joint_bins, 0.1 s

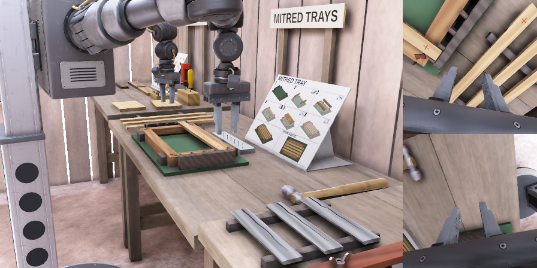R joints 125 72 -125 136 -82 6 -109, 344 -431 186, 0 0 -100, -99 16 0, 32. L joints 110 34 -125 114 -62 6 5, 481 265 141, 0 -1 -100, -34 94 -1, 43. Torso joints 711. Base. Camera -176 -1259 434, 46 85 -26, 88 -47 0

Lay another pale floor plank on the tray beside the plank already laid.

128 128 128 128 128 128 128 74 128 140 131 126 121 128 96 99 128 128 128 128
